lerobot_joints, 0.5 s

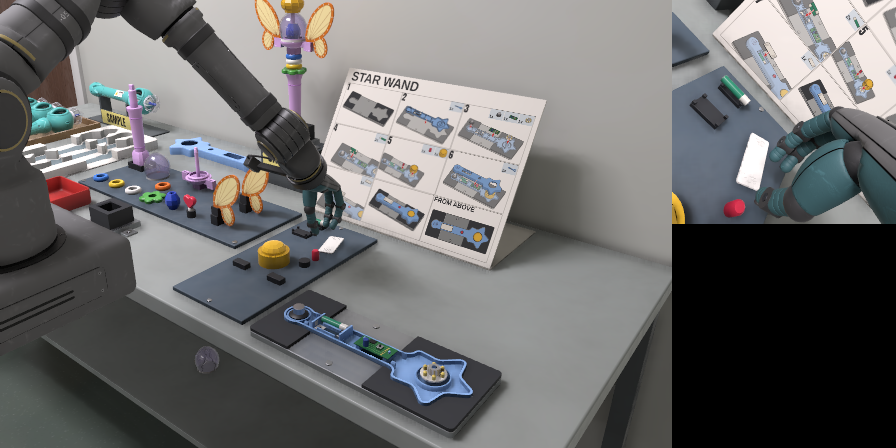R joints -17 55 -40 105 -66 -33 76, 542 -101 57, -1 0 -100, 100 0 -1, 24, tips 12 21 104, 20 58 105, 5 58 105. Torso joints 573. Base. Camera -223 -732 527, 71 56 -43, 62 -79 0
{"j1.pos": -17.2, "j2.pos": 54.7, "j3.pos": -39.8, "j4.pos": 104.9, "j5.pos": -65.5, "j6.pos": -32.6, "j7.pos": 75.7, "grip.pos": 30, "thumb_x.pos": 12.5, "thumb_y.pos": 21.0, "thumb_z.pos": 104.2, "index_x.pos": 19.8, "index_y.pos": 57.9, "index_z.pos": 105.4, "middle_x.pos": 5.1, "middle_y.pos": 58.2, "middle_z.pos": 105.2, "t1.pos": 573.1, "forward.pos": 0.0, "left.pos": 0.0, "turn_left.pos": 0.0}

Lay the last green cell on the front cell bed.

{"j1.pos": -19.4, "j2.pos": 60.2, "j3.pos": -34.6, "j4.pos": 85.9, "j5.pos": -85.3, "j6.pos": -23.3, "j7.pos": 104.0, "grip.pos": 30, "thumb_x.pos": 12.6, "thumb_y.pos": 20.8, "thumb_z.pos": 104.2, "index_x.pos": 19.8, "index_y.pos": 57.1, "index_z.pos": 105.5, "middle_x.pos": 5.1, "middle_y.pos": 58.0, "middle_z.pos": 105.1, "t1.pos": 573.1, "forward.pos": 0.0, "left.pos": 0.1, "turn_left.pos": 0.0}
